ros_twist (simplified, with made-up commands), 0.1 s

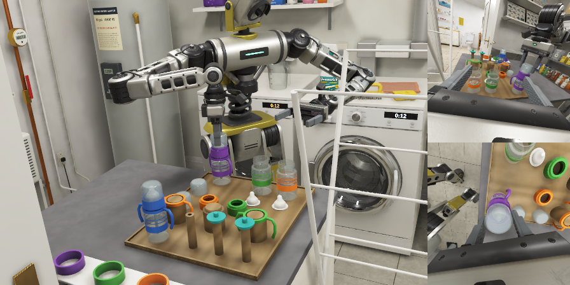R 305 -253 164, 0 0 -100, 87 -49 0, 54. L 376 -17 195, 35 -94 0, -94 -35 0, 110. Base. Camera 1519 -789 655, -86 37 -36, 42 91 -8

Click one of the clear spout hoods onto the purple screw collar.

right_twist: {linear: {x: 0.001, y: 0.001, z: -0.020}, angular: {x: 0.00, y: 0.00, z: 0.00}}
right_gripper: {position: 0.044}
left_twist: {linear: {x: 0.000, y: 0.000, z: 0.000}, angular: {x: 0.00, y: 0.00, z: 0.00}}
left_gripper: {position: 0.110}
cmd_vel: {linear: {x: 0.000, y: 0.000}, angular: {z: 0.00}}
